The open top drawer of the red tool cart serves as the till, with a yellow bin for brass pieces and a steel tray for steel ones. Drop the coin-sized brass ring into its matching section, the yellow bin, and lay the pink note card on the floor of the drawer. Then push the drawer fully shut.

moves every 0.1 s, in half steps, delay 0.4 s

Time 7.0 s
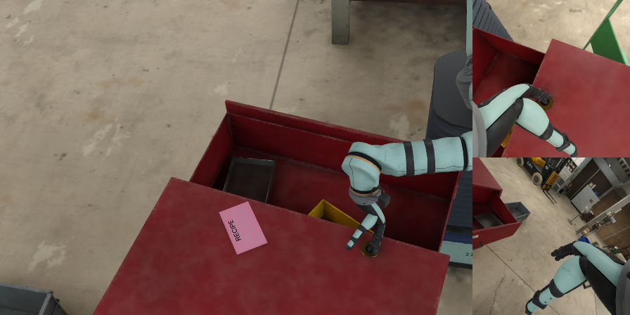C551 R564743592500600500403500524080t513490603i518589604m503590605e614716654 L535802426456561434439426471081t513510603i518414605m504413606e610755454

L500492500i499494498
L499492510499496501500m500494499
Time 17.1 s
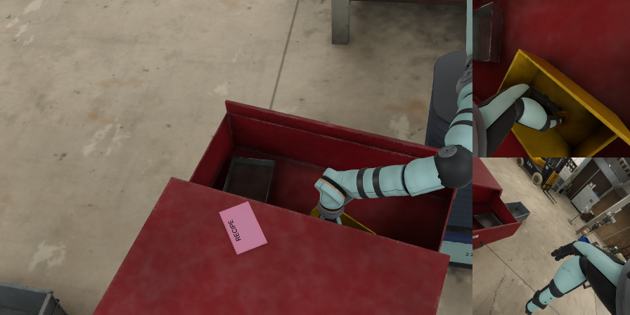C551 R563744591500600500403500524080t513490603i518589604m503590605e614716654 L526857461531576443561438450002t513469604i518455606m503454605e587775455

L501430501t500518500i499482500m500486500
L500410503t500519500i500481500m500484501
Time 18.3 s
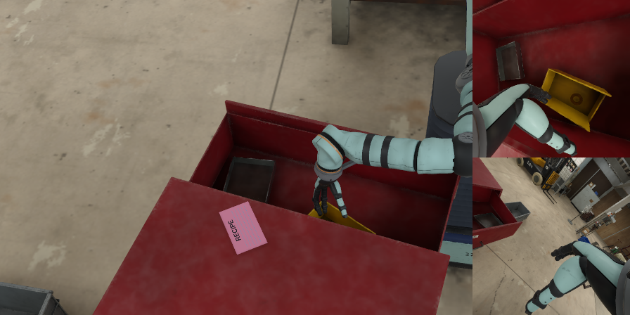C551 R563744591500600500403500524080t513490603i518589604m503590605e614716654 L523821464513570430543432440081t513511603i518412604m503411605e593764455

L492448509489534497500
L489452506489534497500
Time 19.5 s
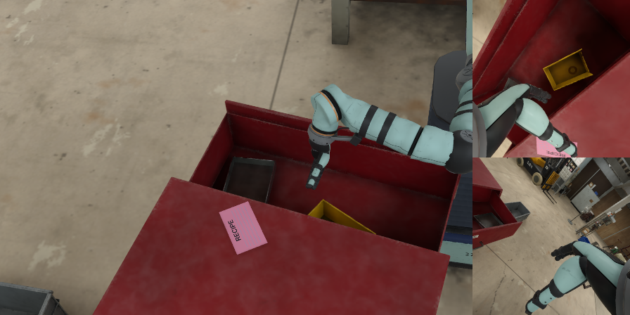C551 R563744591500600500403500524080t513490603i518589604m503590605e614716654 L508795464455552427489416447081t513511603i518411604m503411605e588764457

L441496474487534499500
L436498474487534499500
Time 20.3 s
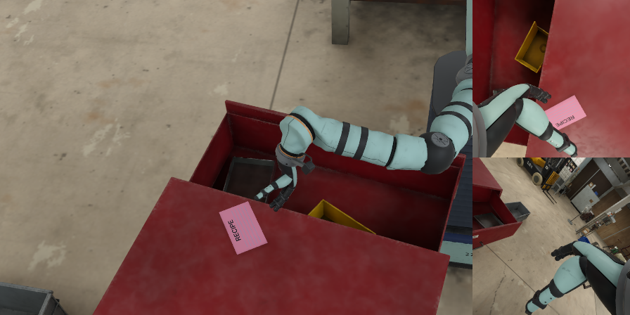C551 R563744591500600500403500524080t513490603i518589604m503590605e614716654 L483793453425544451465411472081t513511603i518411604m503410605e575771463

L504496501499500501500
hold
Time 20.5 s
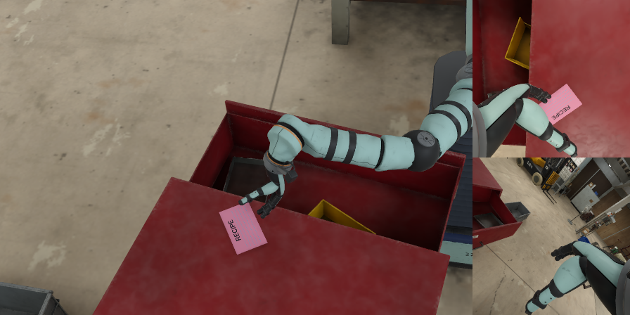C551 R563744591500600500403500524080t513490603i518589604m503590605e614716654 L474794451420544459462410479081t513511603i518411604m503410605e568774469

L501498501
L494502497
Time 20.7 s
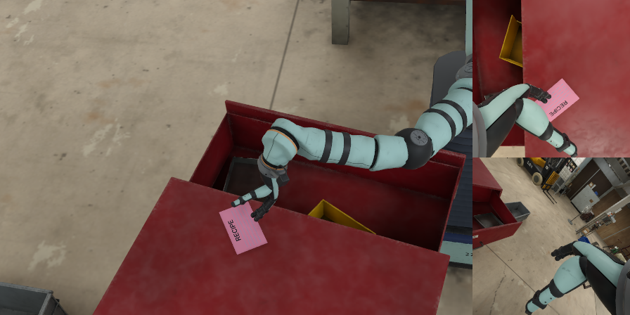C551 R563744591500600500403500524080t513490603i518589604m503590605e614716654 L472794450419543460461410481081t513511603i518411604m503410605e567774470

L487508493
L483516489
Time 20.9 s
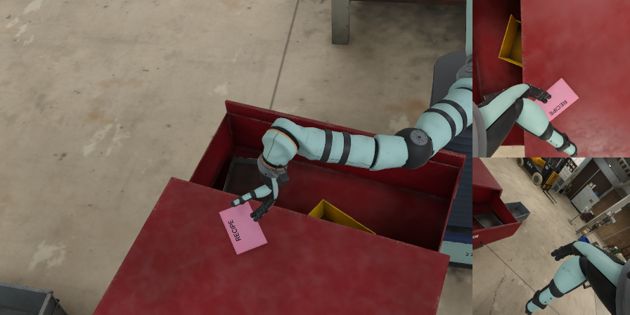C551 R564743591500600500403500524080t513490603i518589604m503590605e614716654 L473794450419543460462410481081t513511603i518411604m503410605e567774469

L481522488
L489522492
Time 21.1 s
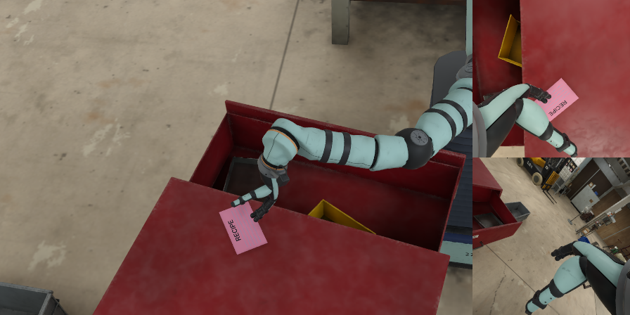C551 R563744591500600500403500524080t513490603i518589604m503590605e614716654 L472794450419542460462409482081t513511603i518411604m503410605e567774470

L497518497
L503510500
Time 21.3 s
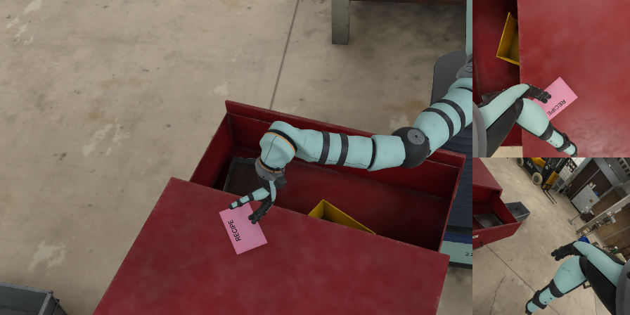C551 R563744591500600500403500524080t513490603i518589604m503590605e614716654 L470796449419543460462410481081t513511603i518411604m503410605e564775473

L506504503
L514502508i500497499m500496500
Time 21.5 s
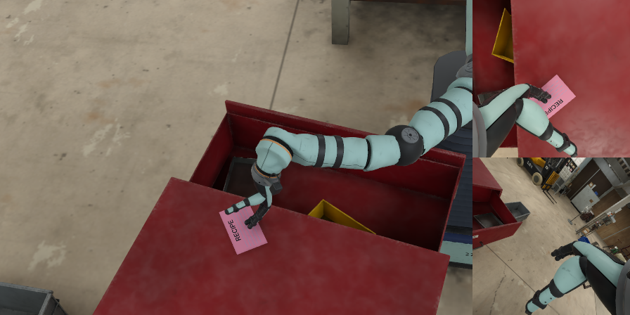C551 R563744591500600500403500524080t513490603i518589604m503590605e614716654 L467799447419543460462410481081t513511603i518411604m503410605e562776475

L527502515i500496498
L547500523i500495498m500494499
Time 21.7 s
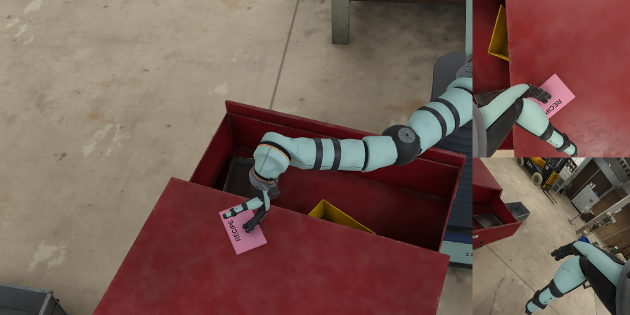C551 R564743591500600500403500524080t513490603i518589604m503590605e614716654 L467801447419542460462409481081t513511603i518413605m503413605e562777474

L564500531i500493498m500492498
L570500537i501493498m500491498
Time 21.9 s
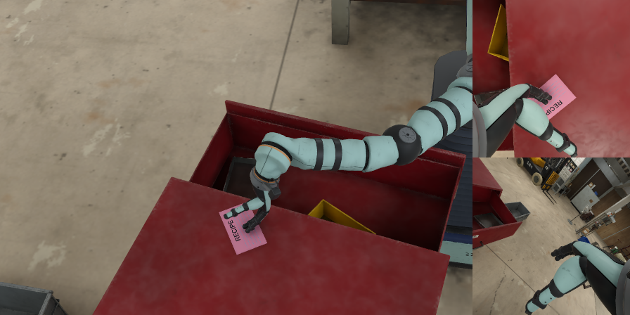C551 R564743592500600500403500524080t513490603i518589604m503590605e614716654 L468801447419542460462409481081t513511603i518414605m503414606e564777473

L569500535i501493497m500491498
L554502527i501493497m500491498
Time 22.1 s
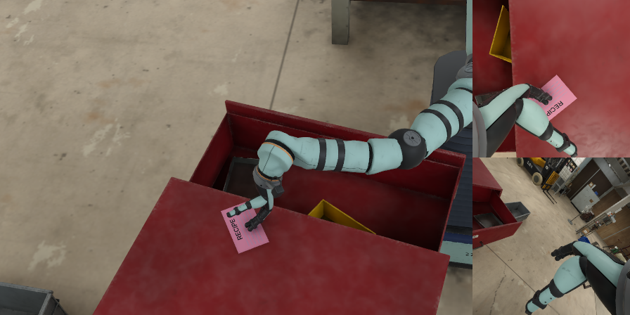C551 R563744591500600500403500524080t513490603i518589604m503590605e614716654 L471801449419542460462409482081t513511603i517415605m503416607e569777467

L537504519i500493497m500491498
L519498510i500494498
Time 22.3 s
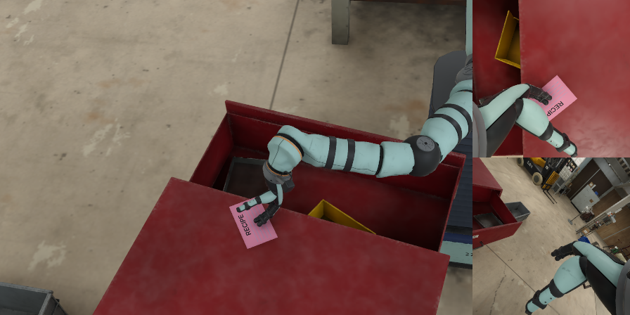C551 R564744591500600500403500524080t513490603i518589604m503590605e614716654 L478801453418541460463409482081t513511603i517414605m503414606e576774461

L506490503i500496498m500490497
L501486499i500498499
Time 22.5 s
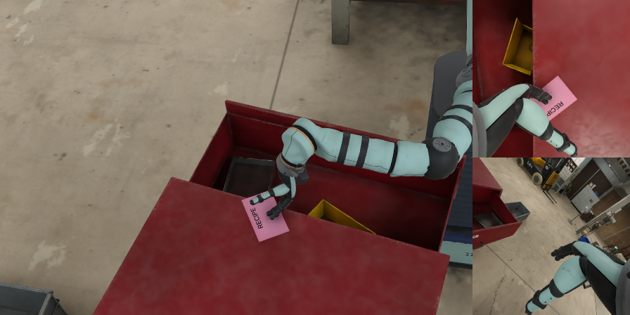C551 R564743591500600500403500524080t513490603i518589604m503590605e614716654 L484801456418541460463409482081t513511603i518413605m503413606e580772460

L503482497
L504486498i500502502
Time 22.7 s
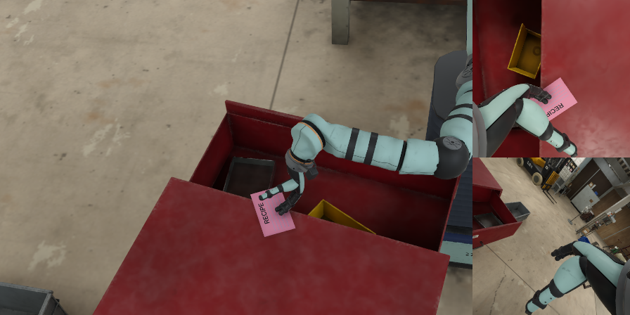C551 R564743592500600500403500524080t513490603i518589604m503590605e614716654 L489801458418542460462409482081t513511603i518412604m503413606e584770458

Lm500503501
Lm500506502
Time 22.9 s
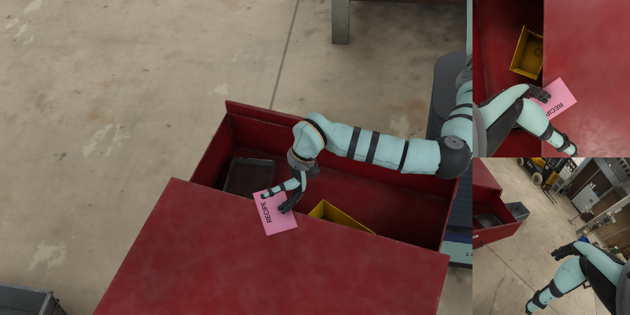C551 R563744591500600500403500524080t513490603i518589604m503590605e614716654 L488800458419542460462409481081t513511603i518409603m504408605e583770458

Lm500506502
L504496504t500497501i500503501m500507501
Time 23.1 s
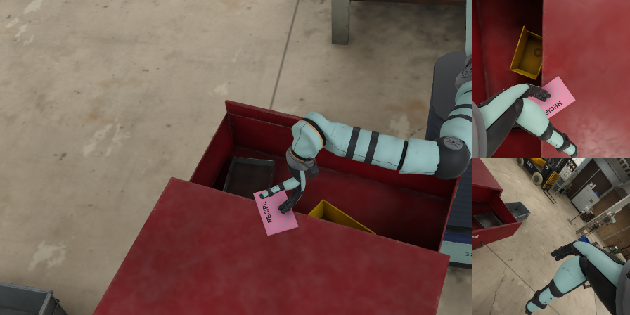C551 R563744591500600500403500524080t513490603i518589604m503590605e614716654 L488799458419543460462410481081t513511603i518409603m503404603e583770458

L512496517t500492501i500508501m500511500
L519494532t500488501i500512501m500513500
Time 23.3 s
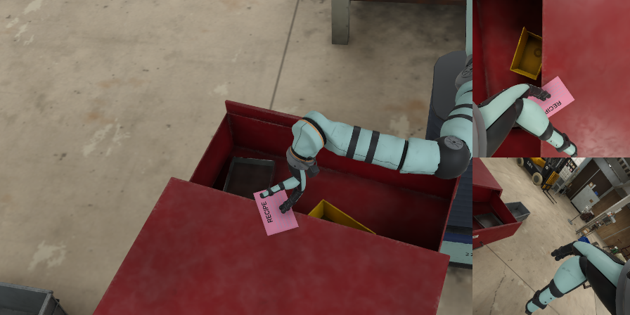C551 R564743591500600500403500524080t513490603i518589604m503590605e614716654 L488798457419542460462409481081t513511603i518410604m503405604e584770458

L526494545t500487500i500510500m500513500
L529494550t500488500m500513500
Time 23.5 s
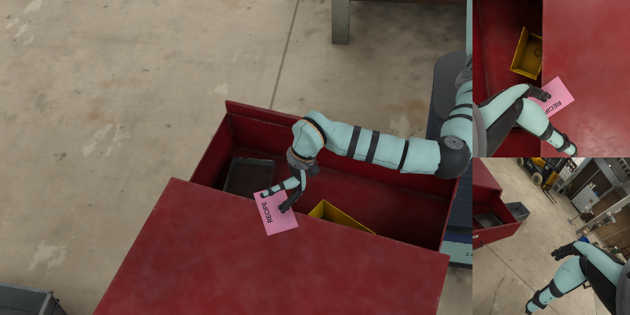C551 R563743591500600500403500524080t513490603i518589604m503590605e614716654 L488798457419542460462409482081t513511603i518411604m503408605e584770458

L529494553t500488500i500506499m500512500
L529494553t500487500i500510499m500512500
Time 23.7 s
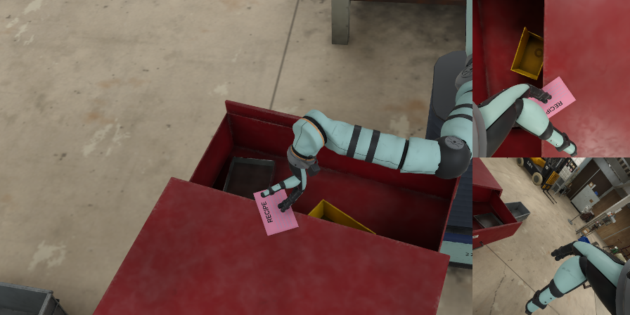C551 R563744591500600500403500524080t513490603i518589604m503590605e614716654 L490798460419542460462409482078t513506604i518417606m504415605e585769458

L529496553t500488500i500511500m500512500
L528500549t500489500i500512500m500512500
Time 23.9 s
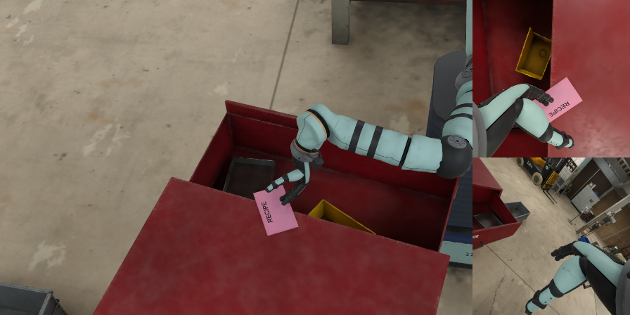C551 R563743591500600500403500524080t513490603i518589604m503590605e614716654 L493798465419542460462409482062t513498604i518424606m504423605e586768457

L522514535t500490500i500512500m500510500
L513530518t500495500i500510500m500505500
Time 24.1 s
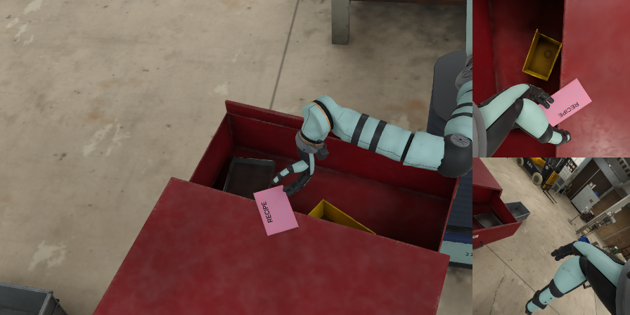C551 R564743591500600500403500524080t513490603i518589604m503590605e614716654 L495798469419542460462409482054t513493604i518425605m504429605e586767457

L506536508t500497500i500505500m500503500
L503538503t500498500
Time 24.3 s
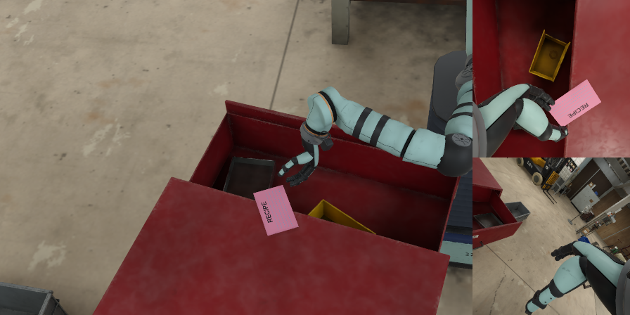C551 R563744591500600500403500524080t513490603i518589604m503590605e614716654 L498798475419542460462409482039t513486605i518433605m504436605e587767457

L503538500t501488497i500507498m500505499
L501536499t500498500i500502500m500501500
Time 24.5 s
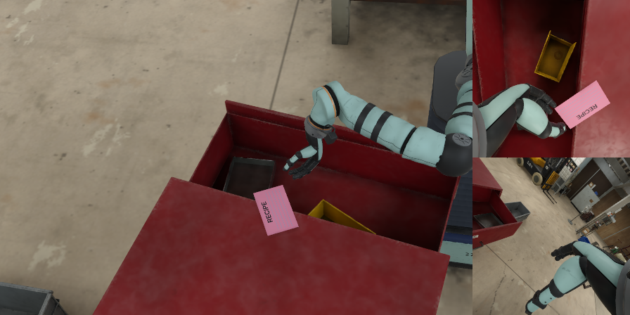C551 R563743591500600500403500524080t513490603i518589604m503590605e614716654 L501800480419542460462409482024t513479605i518441605m504444605e587767457

L498526490t501489497i500508498m500504499
L493514482t499504501i500498501m500498501
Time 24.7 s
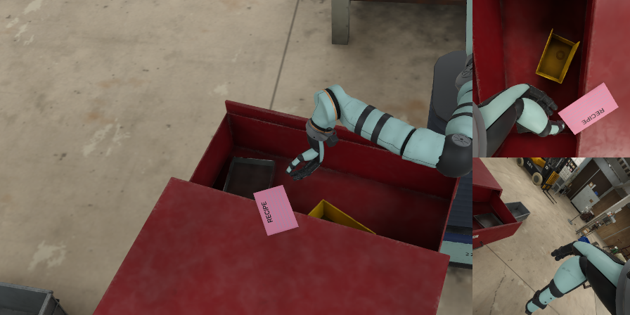C551 R563744591500600500403500524080t513490603i518589604m503590605e614716654 L501804480419542460462409482021t513478605i518444605m504445605e587767457

L492504479
L494498477
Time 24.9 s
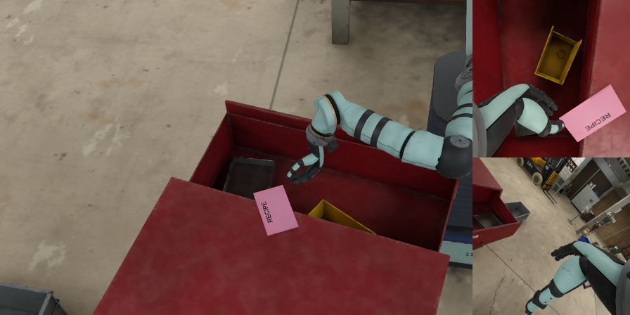C551 R563744591500600500403500524080t513490603i518589604m503590605e614716654 L501810480419542460462409482013t513473604i518447605m504447605e587769457

L494496477m500499500
L491496478
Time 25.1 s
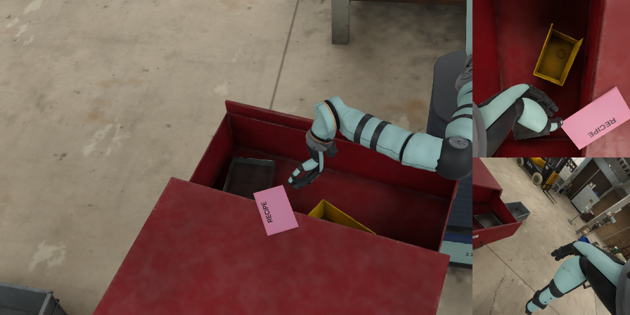C551 R563744591500600500403500524080t513490603i518589604m503590605e614716654 L500813478419542460462409482009t513470603i518450604m504448605e587769456

L491496478
L492496479
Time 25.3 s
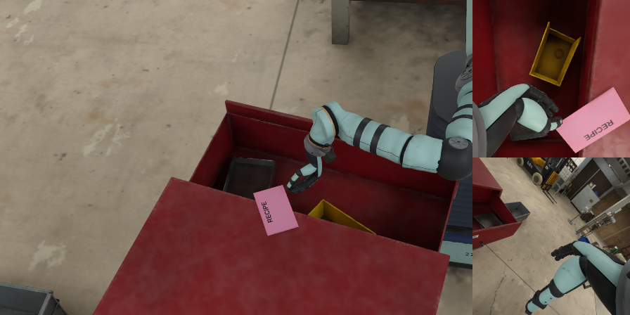C551 R563744591500600500403500524080t513490603i518589604m503590605e614716654 L499813476419543460462410481014t513473604i518447605m504446605e587769456

L494496477
L494496480
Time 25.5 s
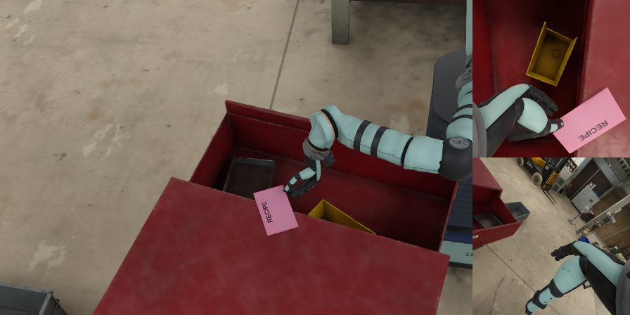C551 R563744591500600500403500524080t513490603i518589604m503590605e614716654 L498813473419543460462410481016t512475604i518446605m504446605e587769456

hold
L501496499
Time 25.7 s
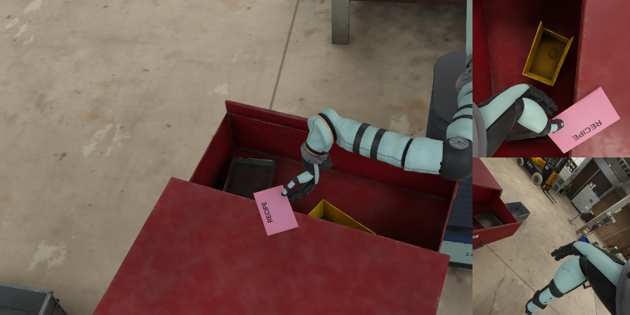C551 R563744591500600500403500524080t513490603i518589604m503590605e614716654 L497813471419543460462410481016t512475604i518446605m504446605e587769456

hold
hold
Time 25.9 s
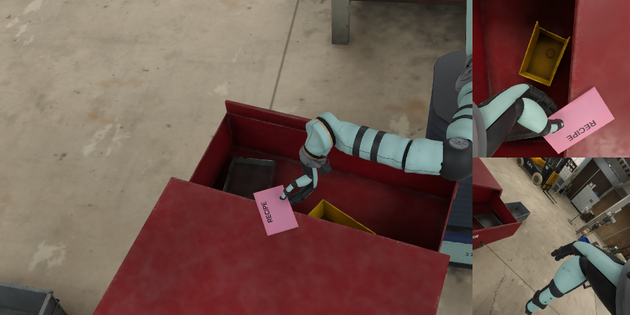C551 R563744591500600500403500524080t513490603i518589604m503590605e614716654 L496813468419543460462410481016t512475604i518446605m504446605e588769456

Lt500497500i500503500m500503500
Lt500495500i500505500m500505500
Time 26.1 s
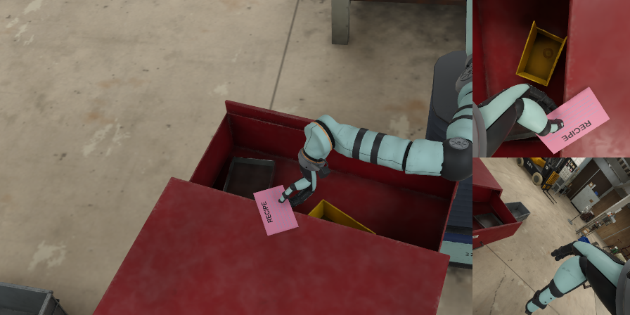C551 R563744591500600500403500524080t513490603i518589604m503590605e614716654 L495813467419543460462410481016t512475604i518446605m504446605e587769456

Li500505500m500505500
Lt500496500i500506500m500505500
Lt500496500i500506500m500505500
Lt500496500i500506500m500505500
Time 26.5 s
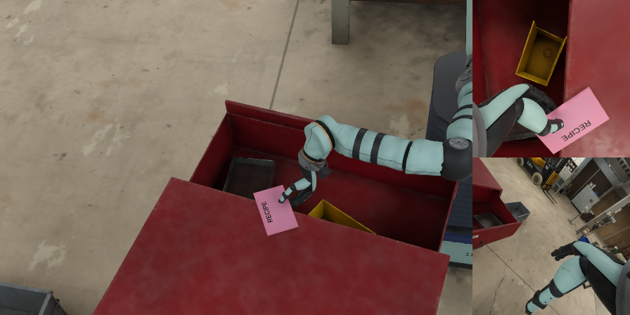C551 R563744591500600500403500524080t513490603i518589604m503590605e614716654 L495813467419543460462409481014t512474604i518447605m504447605e587769456

Lt500496500i500505500m500505500
Lt500499499i500502499m500501499
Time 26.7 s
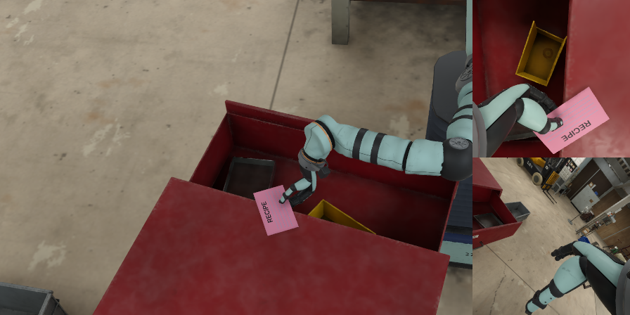C551 R563744591500600500403500524080t513490603i518589604m503590605e614716654 L495813467419542460462409481008t512471604i518451605m504451605e587769456

Lt501494498i499505498m500501499
Lt502488496i499507497m500502498
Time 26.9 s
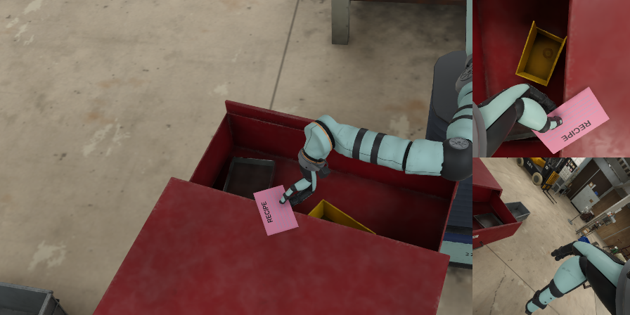C551 R563744591500600500403500524080t513490603i518589604m503590605e614716654 L495813467419542460462409481003t512469604i518454606m504453605e587769456

L503494503t502484494i499507496m500503498
L504484504i500506497
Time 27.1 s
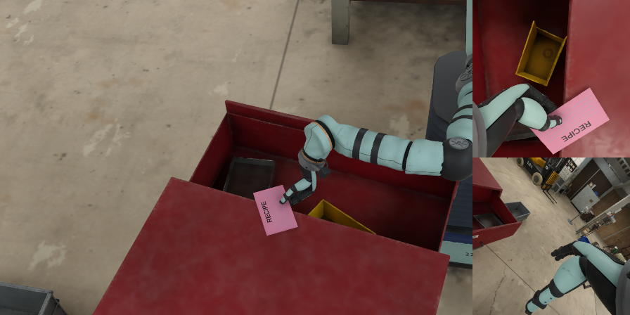C551 R563744591500600500403500524080t513490603i518589604m503590605e614716654 L495813467419542460462409481001t512469605i518455606m504455606e587769456

L506474508t502483494i500507497m500504499
L507464513t502484494
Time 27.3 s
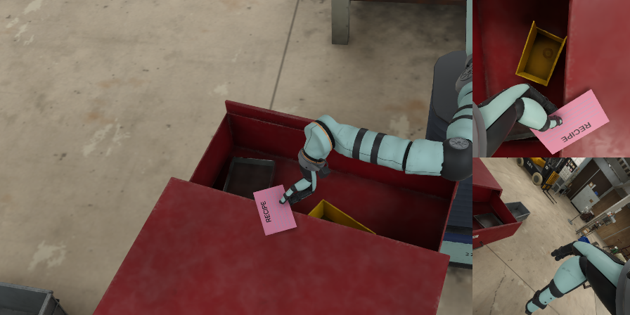C551 R563744591500600500403500524080t513490603i518589604m503590605e614716654 L495813467419542460462409481001t512470605i518457606m504456605e587769456

L509456514t502485495
L507460513
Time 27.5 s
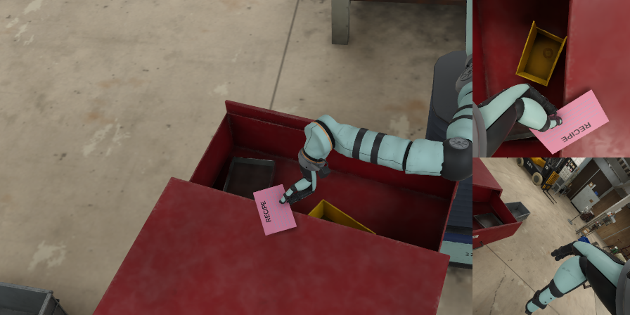C551 R563744591500600500403500524080t513490603i518589604m503590605e614716654 L495813467419542460462409481000t512469605i517458605m504456604e587769456

L507470510
L504482507
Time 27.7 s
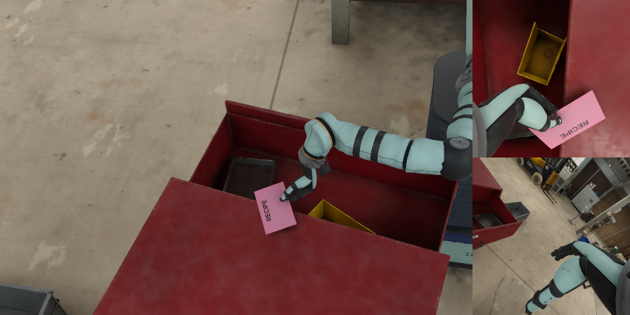C551 R563744591500600500403500524080t513490603i518589604m503590605e614716654 L495810468419542460462409482000t512468604i518459605m503457605e588768456

hold
hold
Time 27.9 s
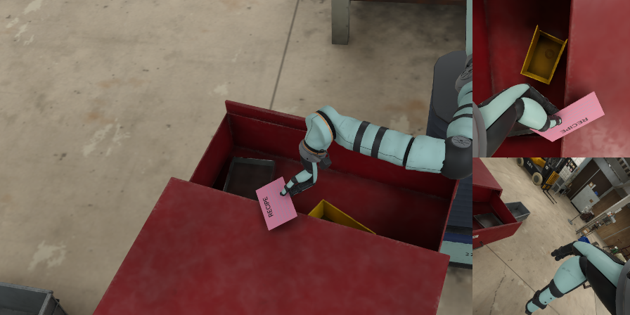C551 R563744591500600500403500524080t513490603i518589604m503590605e614716654 L496806469419542460462409481000t512469605i518460605m503457605e588768456

L503496500
L504494504
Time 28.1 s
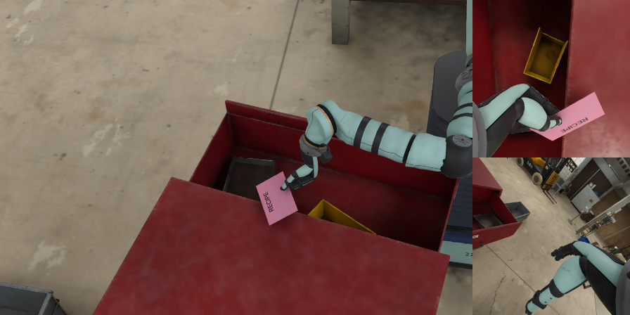C551 R563744591500600500403500524080t513490603i518589604m503590605e614716654 L497803470419542460462409482000t512469605i518460605m503457605e588767456

L509494517500506500500
L513496532501514499500t503484494i499504498
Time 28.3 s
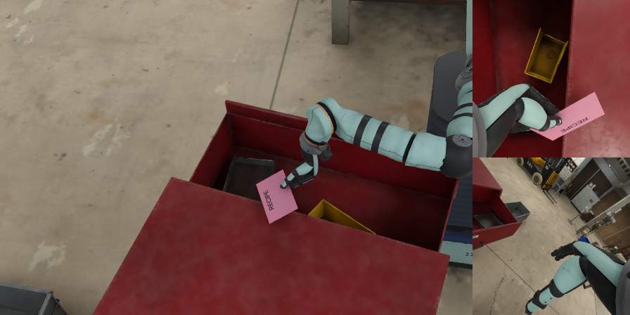C551 R563744591500600500403500524080t513490603i518589604m503590605e614716654 L496803470419543460462409481000t512469605i518460605m503457605e588767456

L521496550501524496500
L527494567500532494500
L528492574500536494500
